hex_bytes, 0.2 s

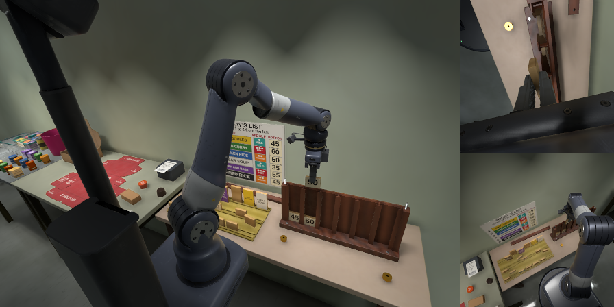R 242 505 718, 0 100 0, 39 0 92, 10. Base. Camera 764, -5 46 89, 99 11 0

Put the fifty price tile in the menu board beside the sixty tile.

64685B84280E7F68E9FFF800800800
